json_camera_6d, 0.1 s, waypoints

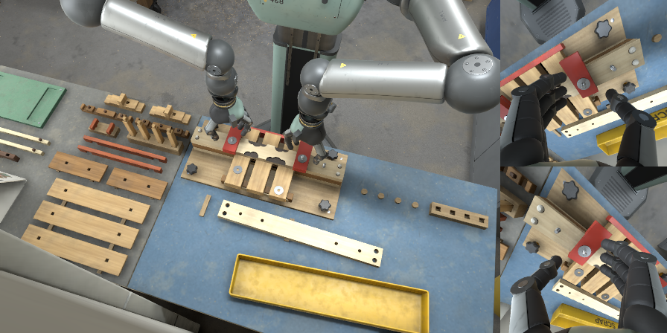R -60 -105 1103, 3 43 90, 90 -40 16, 60, tips 0 -44 145, 23 35 147, 0 34 147, -23 34 147. L 155 -49 1068, 4 45 89, 64 67 -37, 61, tips 0 45 146, 23 -34 147, 0 -34 147, -23 -34 147. Base. Camera 1064, -3 -44 -90
{"right": {"position": [-0.060, -0.105, 1.103], "rotation": [-0.432, -0.806, 0.404, 0.901, -0.402, 0.162], "gripper": 0.060, "thumb": [0.000, -0.044, 0.145], "index": [0.023, 0.035, 0.147], "middle": [0.000, 0.034, 0.147], "ring": [-0.023, 0.034, 0.147]}, "left": {"position": [0.155, -0.049, 1.068], "rotation": [0.766, -0.586, 0.266, 0.642, 0.673, -0.366], "gripper": 0.061, "thumb": [0.000, 0.045, 0.146], "index": [0.023, -0.034, 0.147], "middle": [0.000, -0.034, 0.147], "ring": [-0.023, -0.034, 0.147]}, "base": [0.000, 0.000, 0.000]}

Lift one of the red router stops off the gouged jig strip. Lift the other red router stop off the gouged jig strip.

{"right": {"position": [-0.054, -0.114, 1.108], "rotation": [-0.031, -0.897, 0.440, 0.999, -0.041, -0.013], "gripper": 0.051, "thumb": [0.000, -0.038, 0.145], "index": [0.023, 0.032, 0.147], "middle": [0.000, 0.033, 0.146], "ring": [-0.023, 0.032, 0.147]}, "left": {"position": [0.157, -0.059, 1.074], "rotation": [0.495, -0.783, 0.377, 0.869, 0.429, -0.248], "gripper": 0.050, "thumb": [0.000, 0.035, 0.146], "index": [0.023, -0.032, 0.147], "middle": [0.000, -0.032, 0.147], "ring": [-0.023, -0.032, 0.147]}, "base": [0.000, 0.000, 0.000]}
